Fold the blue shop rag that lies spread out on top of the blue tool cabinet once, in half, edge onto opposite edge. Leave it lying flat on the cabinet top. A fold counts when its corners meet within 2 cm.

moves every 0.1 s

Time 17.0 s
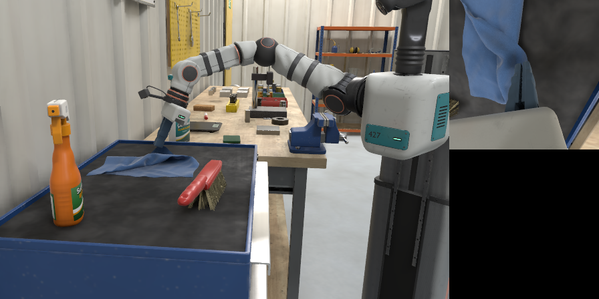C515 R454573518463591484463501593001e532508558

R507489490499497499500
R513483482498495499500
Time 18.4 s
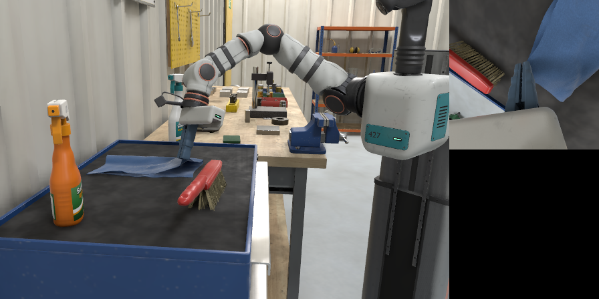C515 R476572481480590462436517575001e533499545

R504510498
R502505499
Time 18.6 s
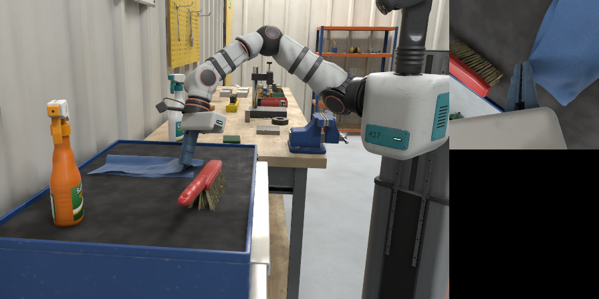C515 R476575481480590461436518575001e532500545

hold
hold
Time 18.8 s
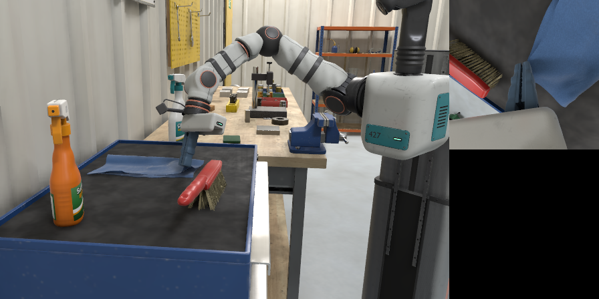C515 R476575481480590461436518575001e532500545

R502499500
hold
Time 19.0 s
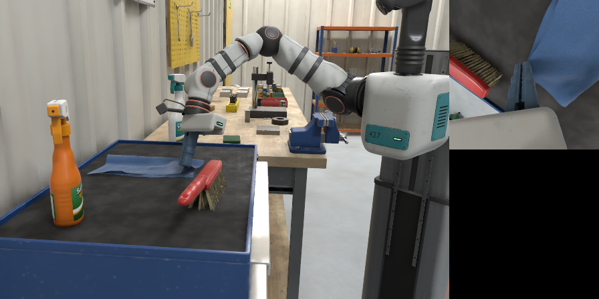C515 R476575481480590461436518575001e532500545

hold
R501499500500499500511
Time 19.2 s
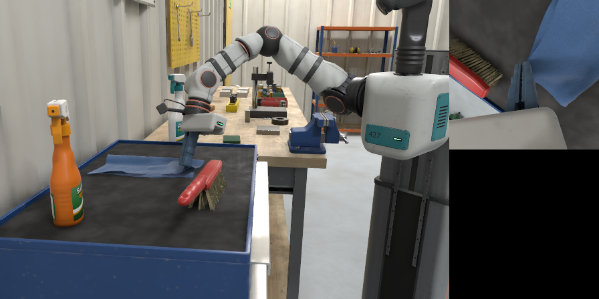C515 R476575481480590461436518575001e532500545

hold
hold
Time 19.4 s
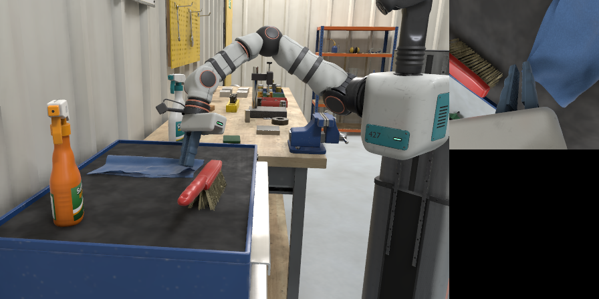C515 R476575481480590461435518574013e532500545

hold
R502499499
R503497497
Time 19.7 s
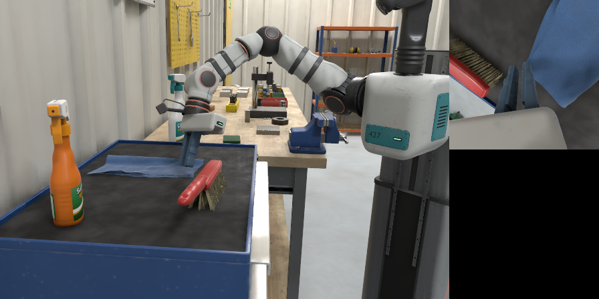C515 R476575481480590461435518574012e532500545

R505491495500501500537
R507477496497503499500
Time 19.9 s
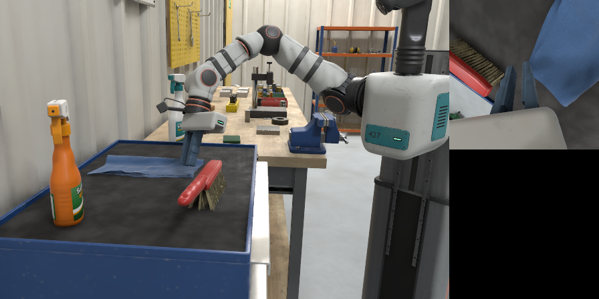C515 R477573480480590461436518574028e532499545

R508464501494505498500
R510458510492507498500
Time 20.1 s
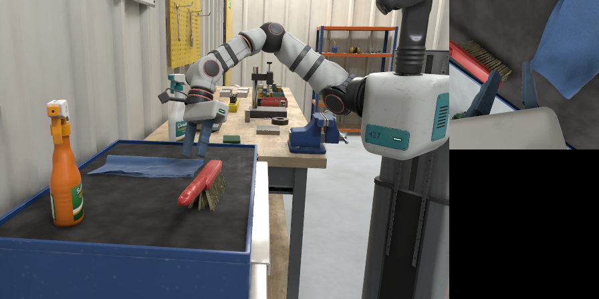C515 R478566480480589458439522576050e535497548

R512460517491508497500
R511472518493506497500
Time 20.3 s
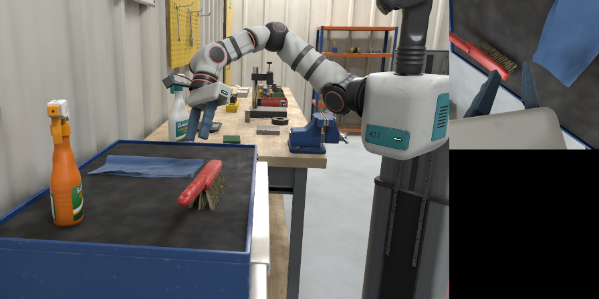C515 R481557483479586453444529578049e538497556

R509485514495504498500
R505494506
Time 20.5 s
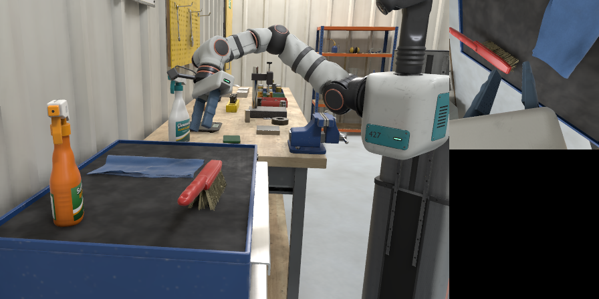C515 R483553487479584450447533578049e540500562

hold
hold
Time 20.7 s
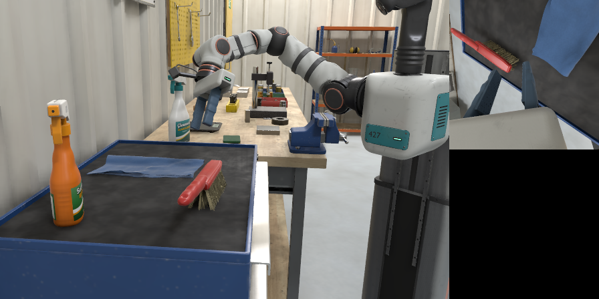C515 R483553487479584450447533578049e540500563

hold
hold
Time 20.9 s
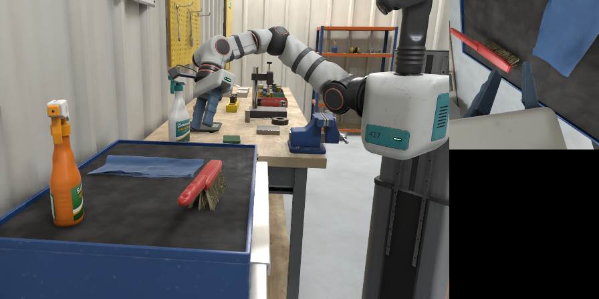C515 R483553487479584450447533578049e540500563

hold
hold
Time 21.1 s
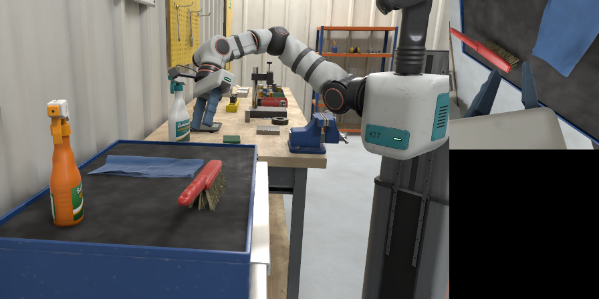C515 R483553487479584450447533578049e540500563

R500500500
hold
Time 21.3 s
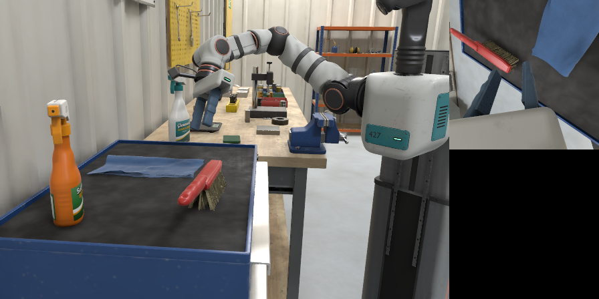C515 R483553487479584450447533578049e540500563

R501499500
hold
hold
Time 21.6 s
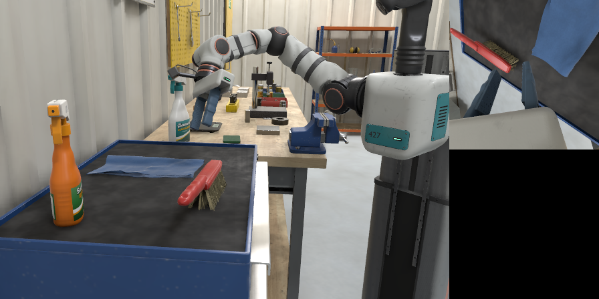C515 R483553487479584450447533578049e540500563

hold
R495500497500498502500
R488500494501495504500
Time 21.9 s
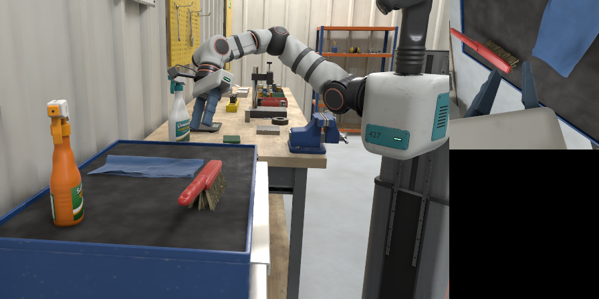C515 R482553487478584450446533578050e540500562

R479500490502491506500
R471500486502488508500
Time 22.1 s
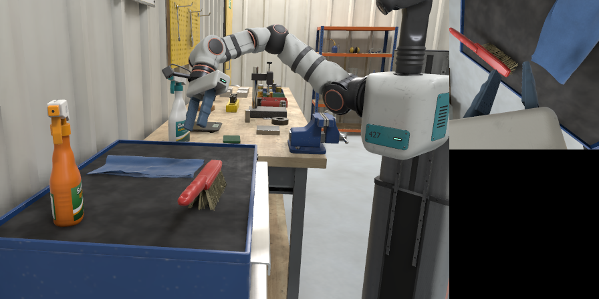C515 R477553485478584450440529574049e538498557

R467500485501487510500
R467501485500486511500
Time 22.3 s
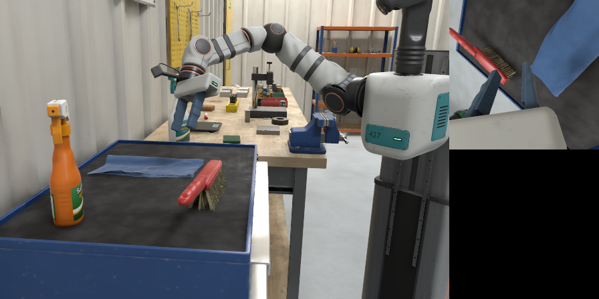C515 R470553482478583449431524568050e535498551

R467502485500486511500
R468503486499487510500
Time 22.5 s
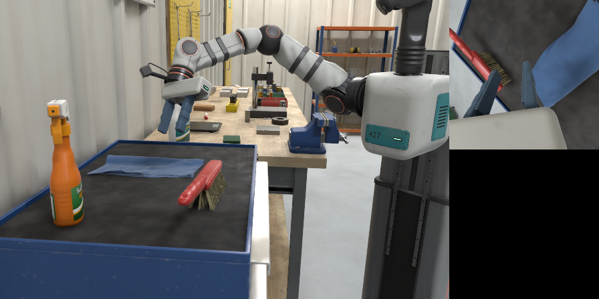C515 R462554479477581446422518560049e532500544

R470504487498487510500
R473505488498488509500
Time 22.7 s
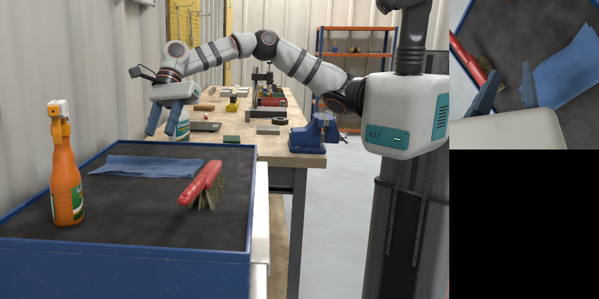C515 R456555476478579443415513552049e528504538

R481504492499491507500
R489502495499495505500
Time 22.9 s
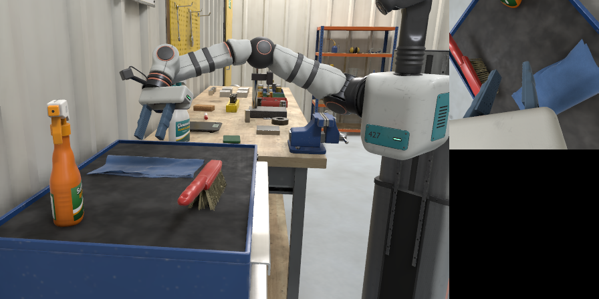C515 R451556474478578441411509545049e526509533

R496500498499498503500
hold
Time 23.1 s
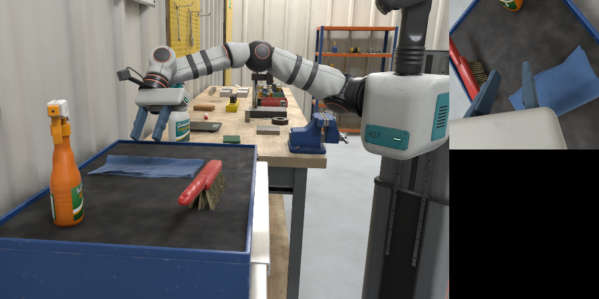C515 R449556473478577440410508543049e525510532

hold
hold
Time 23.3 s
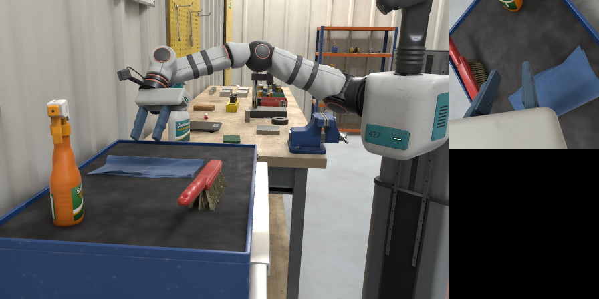C515 R449556473478577440410508543049e525510532

hold
hold
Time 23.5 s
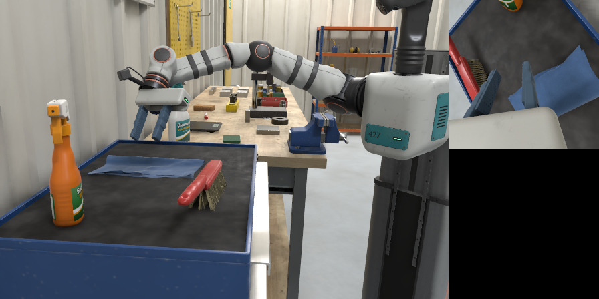C515 R449556473478577440410508543049e525510532

hold
hold
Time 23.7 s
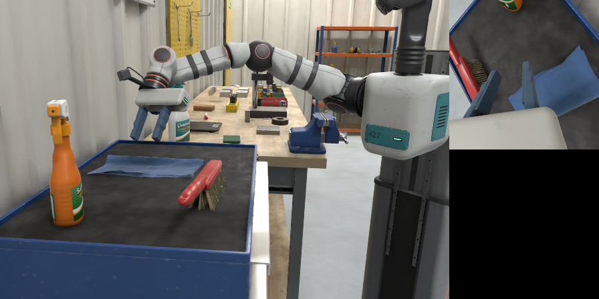C515 R449556473478577440410508543049e525510532

hold
hold
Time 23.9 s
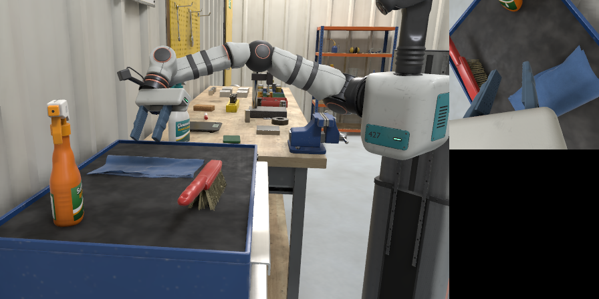C515 R449556473478577440410508543049e525510532

done
